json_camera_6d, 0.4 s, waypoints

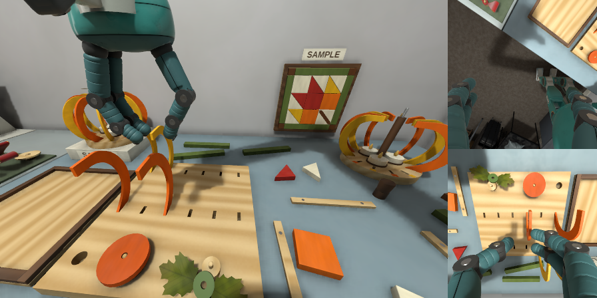R -93 -28 198, 0 85 52, -100 -1 3, 23, tips 0 -21 146, 12 20 147, -12 20 147. L -417 -34 -106, 0 88 48, 90 -21 38, 126, tips 0 75 145, 12 -74 147, -12 -74 147. Base. Head -25 29. Camera 236, 0 -88 -48
{"right": {"position": [-0.093, -0.028, 0.198], "rotation": [-0.032, 0.523, -0.852, -0.999, -0.013, 0.030], "gripper": 0.023, "thumb": [0.000, -0.021, 0.146], "index": [0.012, 0.020, 0.147], "middle": [-0.012, 0.020, 0.147]}, "left": {"position": [-0.417, -0.034, -0.106], "rotation": [-0.429, -0.436, 0.791, 0.903, -0.205, 0.377], "gripper": 0.126, "thumb": [0.000, 0.075, 0.145], "index": [0.012, -0.074, 0.147], "middle": [-0.012, -0.074, 0.147]}, "base": [0.000, 0.000, 0.000], "head": [-0.441, 0.499]}

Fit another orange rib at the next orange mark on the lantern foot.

{"right": {"position": [-0.109, -0.010, 0.200], "rotation": [-0.077, 0.522, -0.849, -0.997, -0.040, 0.066], "gripper": 0.023, "thumb": [0.000, -0.021, 0.146], "index": [0.012, 0.020, 0.147], "middle": [-0.012, 0.020, 0.147]}, "left": {"position": [-0.417, -0.034, -0.105], "rotation": [-0.429, -0.436, 0.791, 0.903, -0.206, 0.376], "gripper": 0.126, "thumb": [0.000, 0.075, 0.145], "index": [0.012, -0.074, 0.147], "middle": [-0.012, -0.074, 0.147]}, "base": [0.000, 0.000, 0.000], "head": [-0.441, 0.499]}
